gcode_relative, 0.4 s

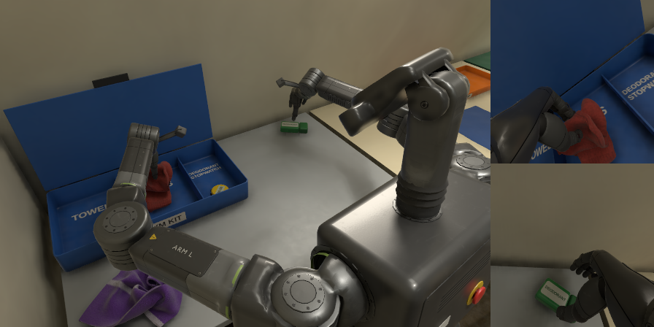R 751 -389 90, 15 6 -99, 80 -60 9, 70, tips 15 5 124, 21 89 125, 4 89 125, -13 90 121, -28 91 108. L 723 209 106, 1 0 -100, -99 11 -1, 9, tips 14 -26 125, 20 -51 126, 5 -51 126, -13 -49 123, -28 -90 109. Base. Camera -94 411 777, 64 -43 -64, -57 -82 -3

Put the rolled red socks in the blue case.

T1 G91 G1 X0.5 Y-0.8 Z-0.7 A0.0 B0.0 C0.0 S69.6
T2 G91 G1 X28.8 Y-3.1 Z-36.5 A-0.7 B-7.9 C-0.1 S0.0
